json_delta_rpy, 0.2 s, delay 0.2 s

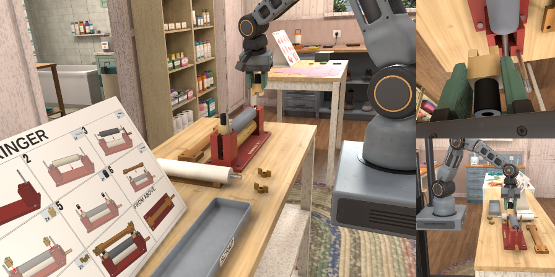R 456 -245 203, 0 -21 -98, 100 0 0, 33. Base. Camera 145 838 420, 40 -85 -34, -91 -40 -6

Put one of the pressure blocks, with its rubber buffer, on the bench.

{"arm": {"position": {"x": -24.9, "y": 25.4, "z": -33.6}, "grip": 0.01}}
